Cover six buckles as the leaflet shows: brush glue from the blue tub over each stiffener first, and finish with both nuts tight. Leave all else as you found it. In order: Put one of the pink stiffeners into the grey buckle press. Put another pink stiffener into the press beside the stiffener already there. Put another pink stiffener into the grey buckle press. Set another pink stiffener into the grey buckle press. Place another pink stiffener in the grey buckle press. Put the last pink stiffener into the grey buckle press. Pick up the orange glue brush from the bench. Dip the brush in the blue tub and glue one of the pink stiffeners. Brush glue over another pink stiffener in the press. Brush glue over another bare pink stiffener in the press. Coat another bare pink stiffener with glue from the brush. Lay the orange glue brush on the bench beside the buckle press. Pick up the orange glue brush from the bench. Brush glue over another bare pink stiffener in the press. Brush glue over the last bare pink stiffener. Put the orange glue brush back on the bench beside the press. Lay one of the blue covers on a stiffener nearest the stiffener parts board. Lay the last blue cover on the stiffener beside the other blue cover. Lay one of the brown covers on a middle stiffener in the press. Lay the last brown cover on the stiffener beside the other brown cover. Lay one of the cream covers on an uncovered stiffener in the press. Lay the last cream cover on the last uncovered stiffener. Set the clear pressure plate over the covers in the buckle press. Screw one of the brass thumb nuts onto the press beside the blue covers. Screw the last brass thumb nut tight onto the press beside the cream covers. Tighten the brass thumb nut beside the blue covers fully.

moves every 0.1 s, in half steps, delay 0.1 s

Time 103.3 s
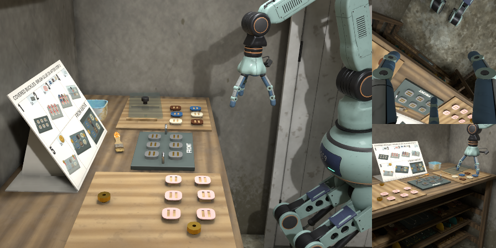C521 R560597565500600501519501402142t500418647i571541647m429541647e636497587

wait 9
Rt500501500i499500500m501500500
Rt500512500i490494500m510494500
hold
Rt500511499i491495499m509495499
Rt500507499i491495499m509495499
Rt500506500i490495500m510495500
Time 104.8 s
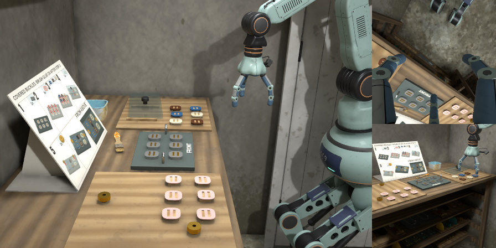C521 R560597565500600501519501402124t500430647i561535647m439535647e636497587

Rt500505500i490494500m510494500
Rt500506500i489494500m511494500
Rt500507500i490494500m510494500
Rt500508500i490494500m510494500
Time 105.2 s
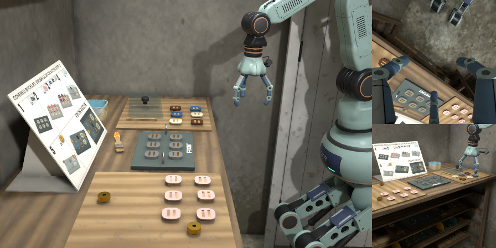C521 R560597565500600501519501402101t500438647i549529647m451529647e636497587

Rt500508500i490494496m510494496
Rt500508500i490494493m510494493
Rt500509500i489494488m511494488
Rt500510499i495497494m505497494
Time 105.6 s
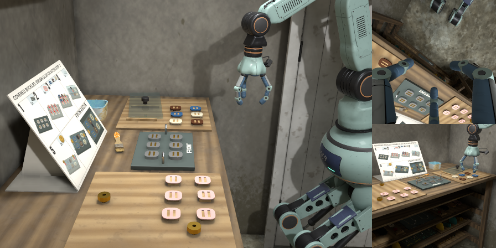C521 R560597565500600501519501402075t500447646i536521643m464521643e636497587

Rt500512494i496498494m504498494
Rt500512490i498499497m502499497
Rt500511489i499499499m501499499
Rt500509497i493496496m507496496
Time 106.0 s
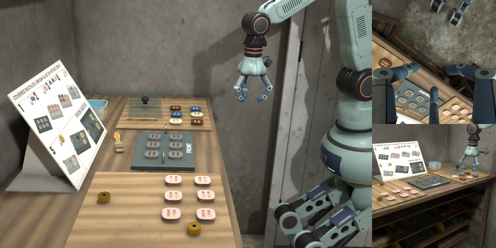C521 R560597565500600501519501402054t500462641i529517635m471517635e636497587

Rt500499501i500499499m501499499
Rt500500498i500500499m500500499
hold
Rt500501496
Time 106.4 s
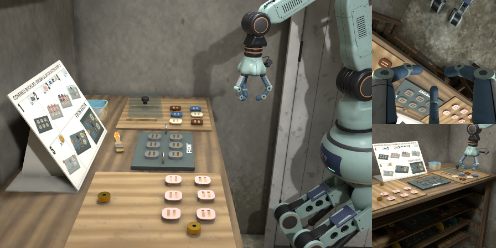C521 R560597565500600501519501402047t500466637i527515633m474515633e636497587

hold
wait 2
B506503498
B515508495
B525514491
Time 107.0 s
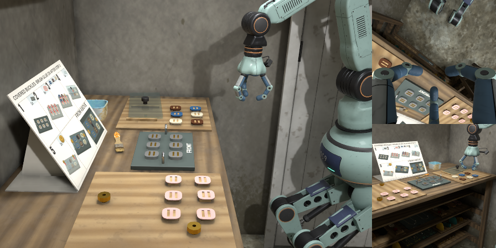C521 R560597565500600501519501402048t500468633i528516633m472516633e635497586

B534519488
B542523485
R498500499 B548526483
B553528481
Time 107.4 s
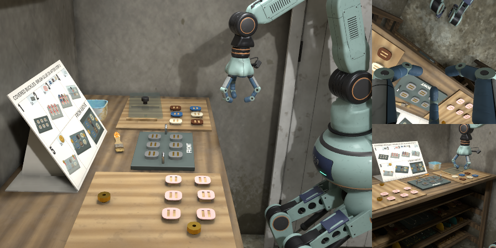C521 R546597559500600501515501401048t500468633i528516633m472516633e623497577

B557530480
B558531480
B558531480
B556530480
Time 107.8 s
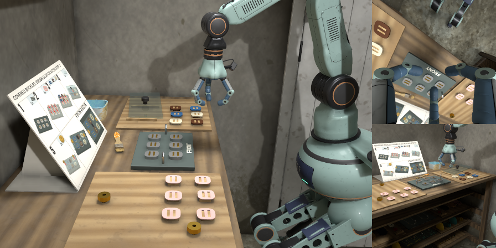C521 R523597548500600501509501400048t500468633i528516633m472516633e600497562

B552528481
B546525483
B539521486
B531517489
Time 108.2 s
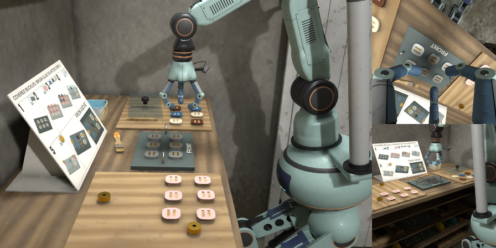C521 R499597539500600501504501400048t500468633i528516633m472516633e578497549

B522512492
B512507495
hold
hold
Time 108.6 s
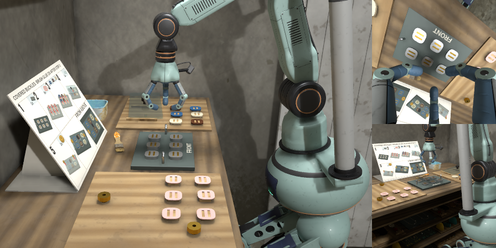C521 R489597536500600501501501400048t500468633i528516633m472516633e568497543

R507506481500510500500 B500500500
R506518454500520500500
R508528428500530500500
R516532412500538500500
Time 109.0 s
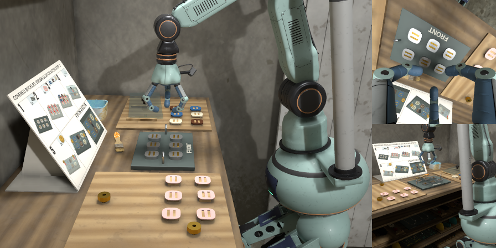C521 R490599531500600501494501400048t500468633i528516633m472516633e567497543

R518534407498540499500
R516536403498542499500
R516536401498544499500
R517536404497544501500
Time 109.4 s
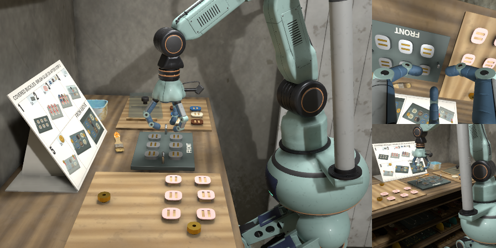C521 R493606511500600501464501407048t500468633i528516633m472516633e563499538

R516538408497548501500
R514540416498550499500
R511546432498532499500
R506550454499512502500
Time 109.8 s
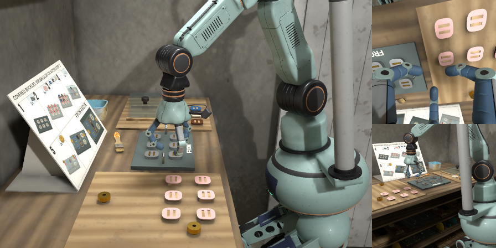C521 R497615491500600501434501425048t500468633i528516633m472516633e557502531

R502544477
R502534492
R500518500498500499500
hold
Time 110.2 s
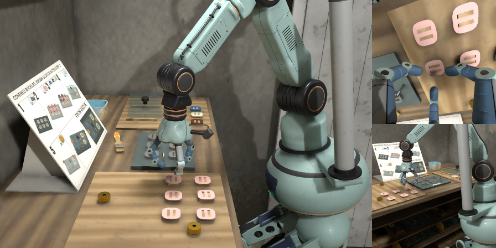C521 R498624484499600501430500428048t500468633i528516633m472516633e552506526

hold
hold
R501516498
R501530498
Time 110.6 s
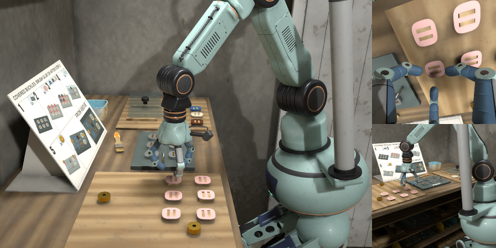C521 R498625484500600500430500428048t500468633i528516633m472516633e552506526

R501532498500498500500
R501526498
R500514500
hold
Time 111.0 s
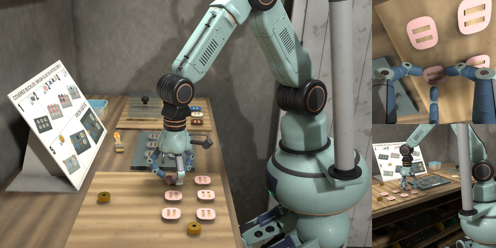C521 R498631484500600500431500428048t500468633i528516633m472516633e549509524

hold
hold
Rt500505500i496498500m504498500
hold
Ri495497500m504497500
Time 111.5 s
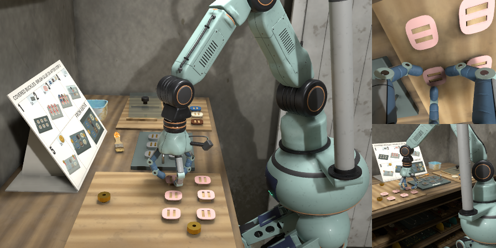C521 R498632484500600500431500428047t500468633i527516633m473516633e548509523

Rt500503500i498499500m505497500
R501502498t500506497i495497497m505497497
hold
hold
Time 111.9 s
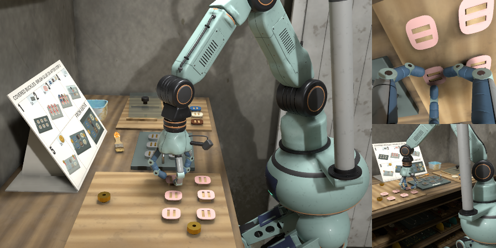C521 R498631484500600500431500428040t500472633i524514633m476514633e549509523

R500502500t500505498
R500498500
R500494500
R500486500
R500478500
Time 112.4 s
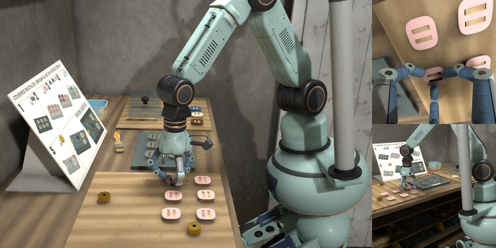C521 R498631484500600500431500428040t500472633i524515633m476515633e549508524

R500460500
R500444504
R501444536500502500500
R501456572
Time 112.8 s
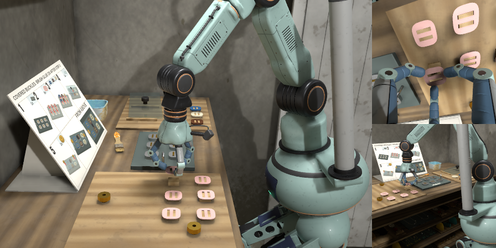C521 R498623484500600500431500428040t500472633i524515633m476515633e553505526

R502476597
R501494605
R500502606
R501508603
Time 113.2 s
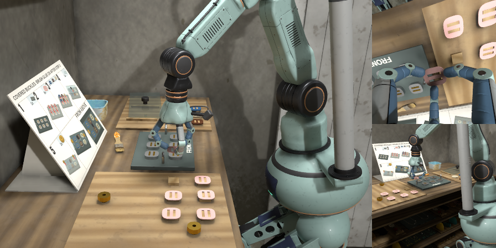C521 R498617503500600499430499429040t500472633i524515633m476515633e560500536

R500530578502502501500
R499550548
R498550519
R500538504
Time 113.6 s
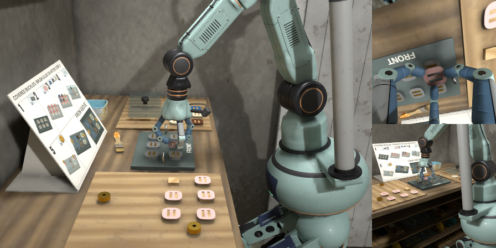C521 R499623520500600499429499429040t500472633i524515633m476515633e560500539

R500520500
hold
hold
hold
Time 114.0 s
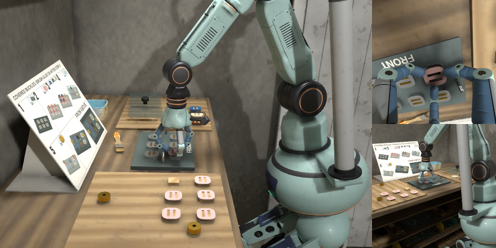C521 R499628521500600500429500429040t500472633i524515633m476515633e557502539

R502504501501502498500
R504508500501504498500
R503508499
hold
R502504501
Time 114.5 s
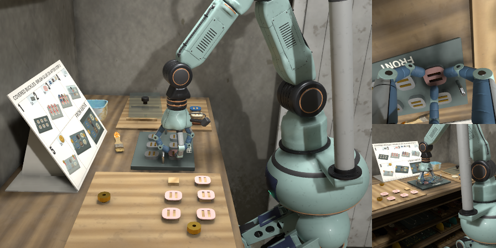C521 R499629521500600500428501430040t500472633i524515633m476515633e556502538

hold
R500502500
hold
hold
Rt500504498i497497498m503497498
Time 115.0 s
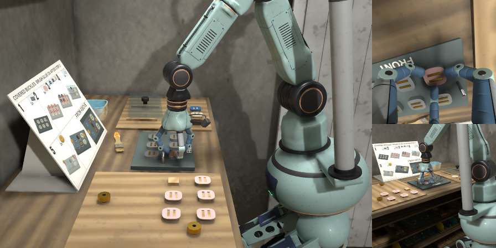C521 R499630521501600500428501430040t500472633i524515633m476515633e555502538

Rt500501500i499499500m501499500
Rt500499500i501501500m499501500
Rt500496500i503502500m497502500
Rt500495500i504502501m496502501
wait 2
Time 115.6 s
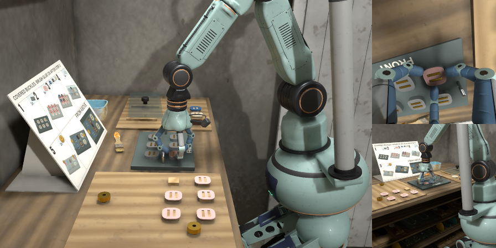C521 R499630521501600500428501430047t500468633i527516633m473516633e555502538

hold
R500498500
R500480500500502500500
R501458498500508500500
R510442485500518500500
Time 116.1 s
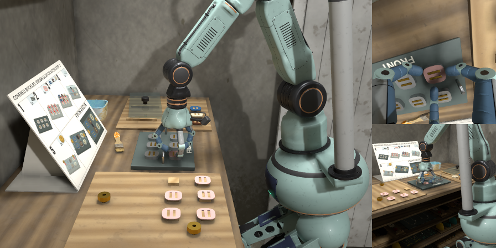C521 R499627521501600500427501431049t500467633i528517634m472517634e557502538

R519438465500526500500
R531458440500528500500
R540486422498528499500
R543500412498528499500
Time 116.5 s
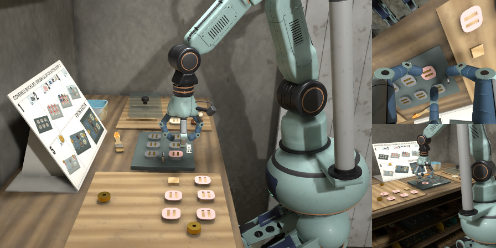C521 R504616511500600501416500446049t500467633i528517634m472517634e565498539

R543502410500528500500
R544504413500530500500
R542510418498532499500
R531524435498522499500
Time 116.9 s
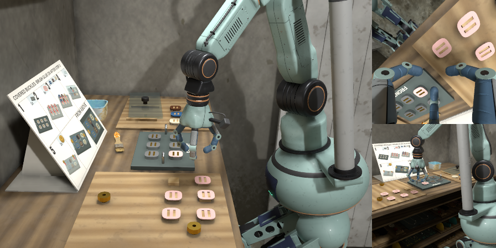C521 R514617492499600501406500467049t500467633i528517634m472517634e566498536

R522536455
R511536477498502499500
R503530493
R500518500
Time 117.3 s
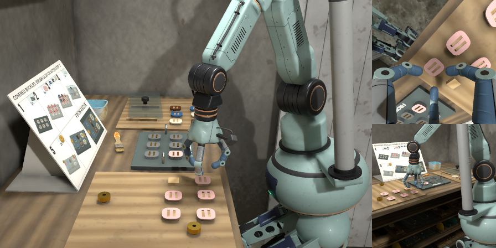C521 R518624484500600501404500473049t500467633i528517634m472517634e562500530

hold
hold
hold
R500516500
R499530502
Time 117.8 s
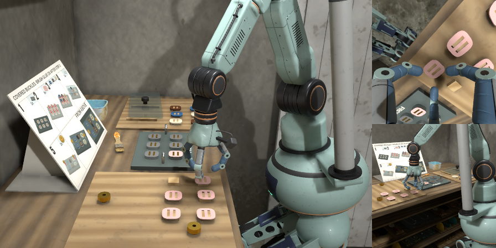C521 R518625484500600500404500473049t500467633i528517634m472517634e561501529

R499532502500498500500
R500524500
R500514500
hold
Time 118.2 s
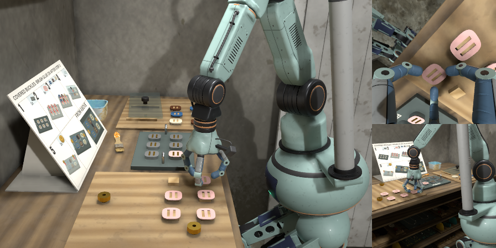C521 R518631484500600500404500472049t500467633i528517634m472517634e558503526

hold
hold
Rt500505500i496497499m504497499
R498498499
hold
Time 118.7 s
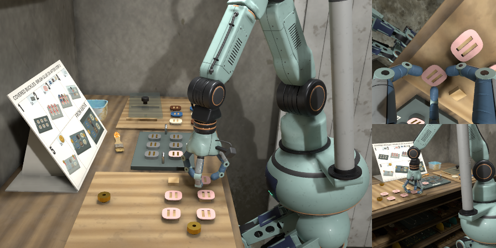C521 R518632484500600500404500472048t500468633i528516634m472516633e558503526

Rt500504500i495497500m505497500
Rt500504499i497499499m503498499
Rt500506497i495497497m505497497
Rt500506497
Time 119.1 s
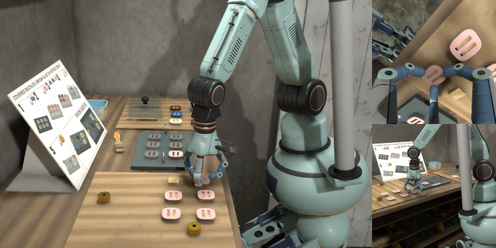C521 R518631484500600500404500472040t500472634i525514633m476514633e558503526

Rm505497497
R500498500
R500494500
R500486500
R500478500
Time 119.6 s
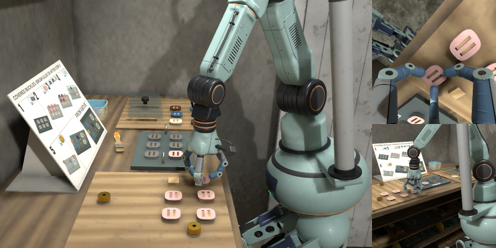C521 R518630484500600500404500472040t500473633i525515633m476515633e558503526

R500464500
R498448504
R482444520
R459450540
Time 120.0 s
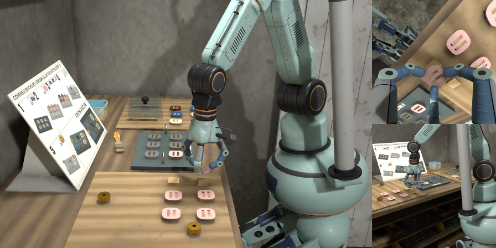C521 R517621485499600500404499472040t500473633i525515633m476515633e562500530

R440470555
R430490566500502500500
R429500570
R429502570
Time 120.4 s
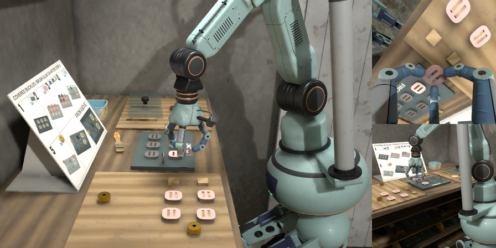C521 R503616497500600499404500473040t500473633i525515633m476515633e563499535

R426500571
R426500571
R430508566
R437518561
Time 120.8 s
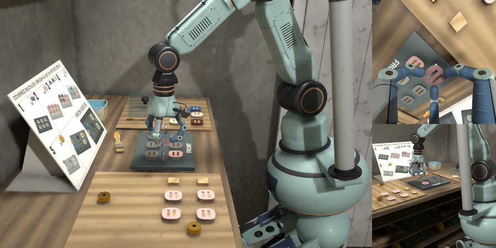C521 R488616513500600500404500473040t500473633i525515633m476515633e556502536

R456538541
R477552520
R493548505
R499534502
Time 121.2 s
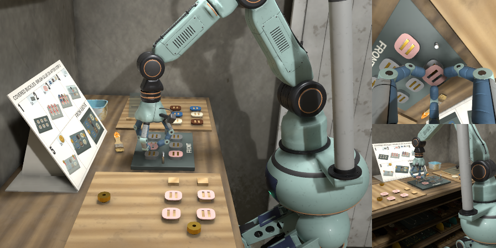C521 R480625521500600500404500473040t500473633i525515633m476515633e547507537

R502518501
R502506501
hold
hold
R502502501502498501500
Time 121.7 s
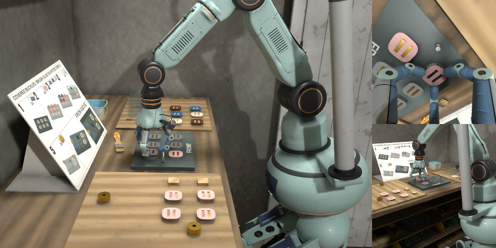C521 R480628521500600500404500473040t500473633i525515633m476515633e545509537

R504506500502494501500
R503506499
hold
R500504500
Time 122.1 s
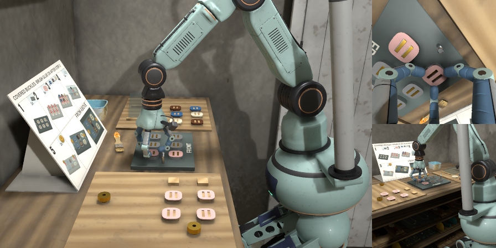C521 R480629521499600501404500471040t500473633i525515633m476515633e545509537

hold
hold
R502500501
R502496501
R500496500
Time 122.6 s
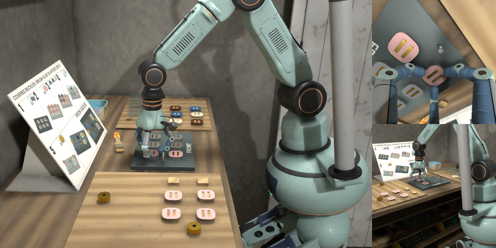C521 R480629521499600501404500471040t500473633i525515633m476515633e545509537

hold
hold
R500502500499498502500
hold
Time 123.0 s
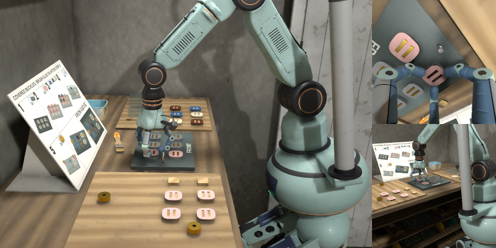C521 R480629521499600501404500470040t500473633i525515633m476515633e545509537

R500504500
R500506500
hold
hold
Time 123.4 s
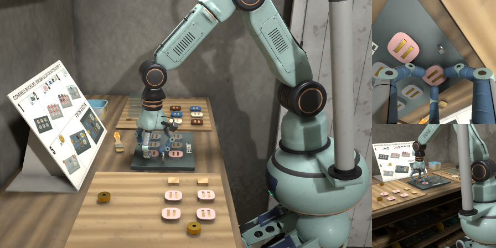C521 R480630521499600500405499470040t500473633i525515633m476515633e545509537

Rt500504498i496498498m503497498
Rt500501500i499499500m501499500
Rt500499500i501500500m499501500
Rt500496500i503502500m497502500
Rt500495500i504502501m497502501
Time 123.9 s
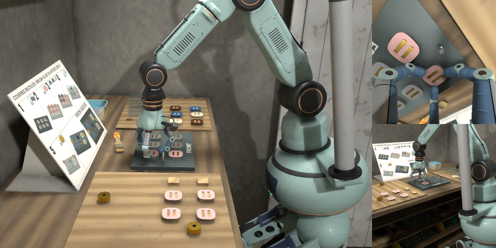C521 R480630521499600500405499470040t500473633i525515633m475515633e545509537

Rt500496501i502501501
hold
Rm499500500
R500496500
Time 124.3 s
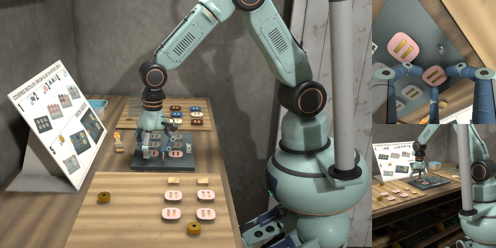C521 R480630521499600500405499470048t500468634i528516634m473517634e545509537

R500476500500502500500
R502452496500506500500
R509440476498516499500i501500500
R515440450499524497500
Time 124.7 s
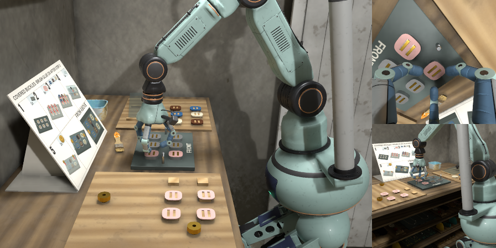C521 R481623520499600500404499473048t500468634i528516634m472516633e547507537

R524464423501526498500
R531490404501526498500
R532500396500524500500
R532500398498524499500
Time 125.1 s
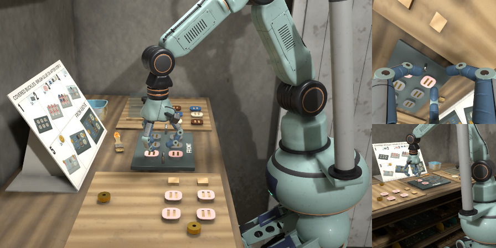C521 R486617502499600501400499493049t500468634i528516634m472516633e552504534

R532500398498524499500
R532500398498524499500
R532502396498526499500
R530506401498528499500
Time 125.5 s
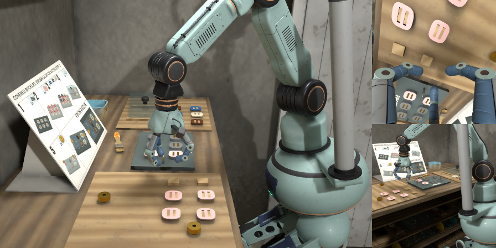C521 R493616480499600501401499511049t500468634i528516634m472516633e552506526

R527520417498522499500
R519532438498512499500
R509536467
R503534490
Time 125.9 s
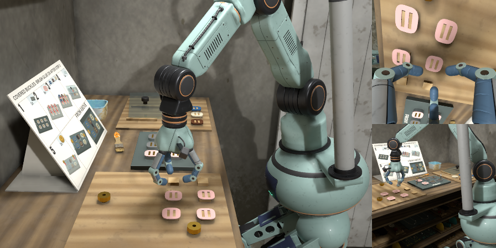C521 R498622463500600501403500524049t500468634i528516634m472516633e550510516

R500520500
hold
hold
hold
